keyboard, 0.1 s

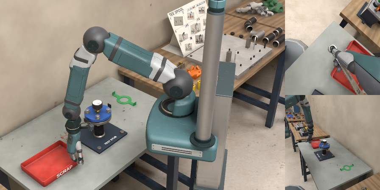R -252 1249 1429, 44 80 42, -57 60 -55, 0, tips 65 95 81, 23 63 92, 5 57 94. Base. Camera 1333, 0 55 83, 100 0 0

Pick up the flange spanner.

> d1 r27 w7 e5
